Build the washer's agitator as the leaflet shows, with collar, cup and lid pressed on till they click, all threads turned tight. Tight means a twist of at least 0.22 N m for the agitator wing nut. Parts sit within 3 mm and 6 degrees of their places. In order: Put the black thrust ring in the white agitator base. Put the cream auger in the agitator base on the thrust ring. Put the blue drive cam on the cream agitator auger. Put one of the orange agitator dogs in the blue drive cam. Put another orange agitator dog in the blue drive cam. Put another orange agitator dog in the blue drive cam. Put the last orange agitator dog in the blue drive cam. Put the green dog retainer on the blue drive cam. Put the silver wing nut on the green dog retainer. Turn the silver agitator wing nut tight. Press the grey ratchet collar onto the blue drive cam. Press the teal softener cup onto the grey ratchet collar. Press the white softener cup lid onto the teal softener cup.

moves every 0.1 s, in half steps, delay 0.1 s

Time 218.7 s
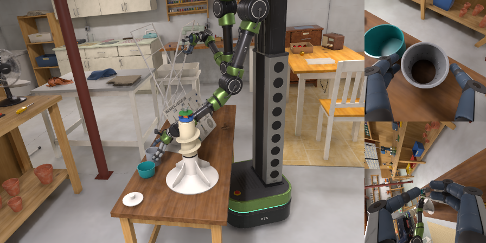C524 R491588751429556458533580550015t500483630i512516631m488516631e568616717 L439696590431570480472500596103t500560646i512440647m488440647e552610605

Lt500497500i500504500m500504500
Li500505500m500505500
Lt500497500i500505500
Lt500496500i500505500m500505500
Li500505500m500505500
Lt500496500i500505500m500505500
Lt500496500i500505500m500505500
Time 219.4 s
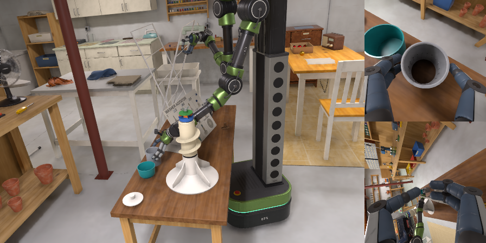C524 R491588751429556458533580550015t500483630i512516631m488516631e568616717 L439696590431570480472500596091t500555646i512448647m488448647e552610605

Li500505500m500505500
Lt500496500i500505500m500505500
Lt500496500i500505500m500505500
Li500505500m500505500
Lt500496500i500505500m500505500
Lt500501500i500505500m500501500
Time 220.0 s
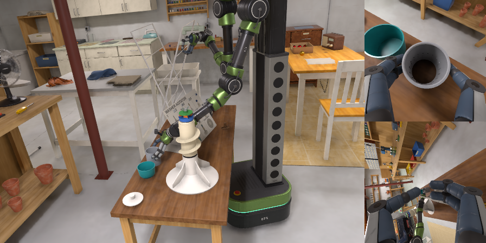C524 R491588751429556458533580550015t500483630i512516631m488516631e568616717 L439696590431570480472500596078t500550646i512455647m488455647e552610605

Lt500486499i500510499m500510499
Lt500470495i500522497m500522497
Lt500457489i500530494m500531494
Lt500460490i500531494m500531494
Lt500459489i500534493m500535493
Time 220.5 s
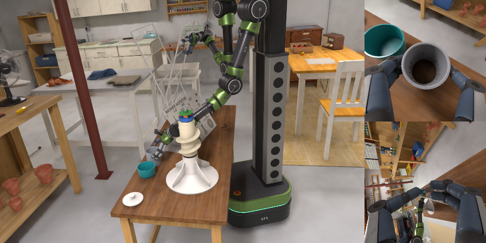C524 R491588751429556458533580550015t500483630i512516631m488516631e568616717 L439696590431570480472500596073t500546645i512457646m488456646e552610605

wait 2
L502470501
L503440499
L508404496500498500500
L511378491
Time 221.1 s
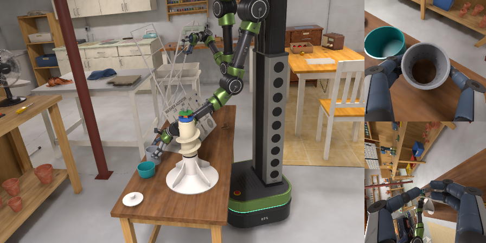C524 R491588750429556458533580550015t500483630i512516631m488516631e568616717 L439693590431570480472500596072t500546645i512457646m488456646e555611606

L520364486500496500500
L527358477500494500500
L534358474500494500500
L538358469500492500500
